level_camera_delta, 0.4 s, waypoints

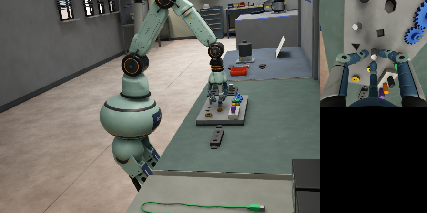R 242 523 1748, -1 100 0, 88 1 -48, 28, tips 0 -22 147, 19 11 146, -19 11 146. Base. Camera 572, -3 29 96, 99 11 0

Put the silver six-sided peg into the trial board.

R507472533500519500501t500500500i500500500m500500500 B500500500
